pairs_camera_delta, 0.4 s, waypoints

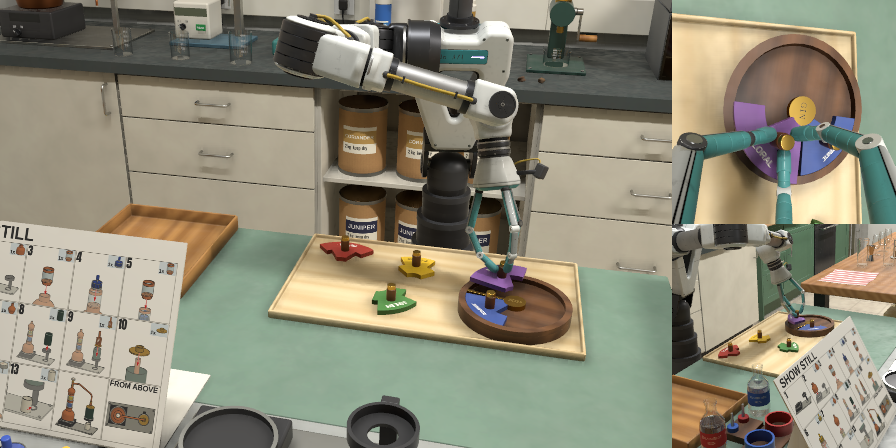R 310 78 1403, 9 99 7, -72 11 -69, 16, tips 0 -15 200, 13 7 199, -12 7 200. Camera 1516, 1 -90 -43

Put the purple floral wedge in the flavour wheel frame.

position x=-2 y=+8 z=+3 rotation rx=+0.7 ry=+0.4 rz=+0.5 grip=-15 thumb thumb_x=+0 thumb_y=+4 thumb_z=-1 index index_x=-1 index_y=-1 index_z=-1 middle middle_x=+4 middle_y=-4 middle_z=-2
